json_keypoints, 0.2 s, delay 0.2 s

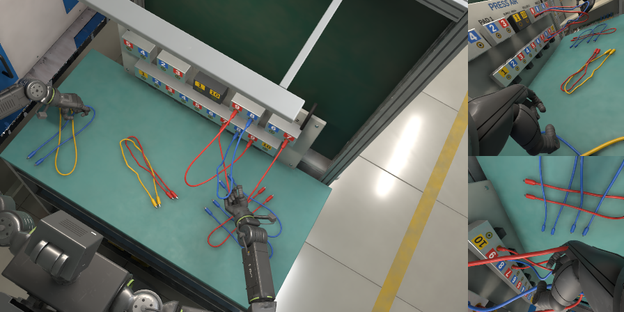R 554 -238 197, 73 67 15, 3 18 -98, 14, tips 14 21 90, 14 58 91, 5 37 63, -8 34 56, -18 33 50. L 504 352 117, -10 -19 -98, -74 67 -5, 14, tips 14 -21 90, 14 -58 91, 6 -37 62, -8 -34 55, -18 -33 50. Base. Camera 16 -312 1710, 38 8 -92, 49 -86 13
{"right": {"points": [466.9, -317.8, 179.2, 553.9, -240.8, 213.9, 555.0, -234.6, 180.5], "thumb": [13.9, 20.8, 90.3], "index": [14.1, 58.1, 91.2], "middle": [5.3, 36.8, 62.6], "ring": [-8.4, 34.1, 55.8], "little": [-18.2, 33.0, 49.6]}, "left": {"points": [515.9, 375.2, 233.8, 491.2, 363.6, 115.8, 516.3, 341.0, 117.6], "thumb": [14.4, -20.9, 90.2], "index": [14.1, -58.0, 91.3], "middle": [5.5, -36.7, 62.0], "ring": [-8.4, -33.7, 55.4], "little": [-17.7, -32.7, 49.8]}, "base": [0.0, 0.0, 0.000]}

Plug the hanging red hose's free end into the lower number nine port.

{"right": {"points": [496.3, -329.1, 198.7, 585.1, -249.9, 221.9, 585.8, -248.1, 188.1], "thumb": [13.7, 21.4, 90.4], "index": [13.8, 58.3, 90.9], "middle": [5.3, 35.8, 61.6], "ring": [-8.4, 34.1, 55.6], "little": [-18.0, 33.1, 49.6]}, "left": {"points": [514.4, 374.5, 235.0, 489.8, 363.0, 116.9, 514.9, 340.4, 118.7], "thumb": [14.4, -20.9, 90.1], "middle": [5.5, -36.7, 62.1], "ring": [-8.4, -33.7, 55.5], "little": [-17.1, -32.7, 49.0]}, "base": [-0.1, 0.0, 0.000]}
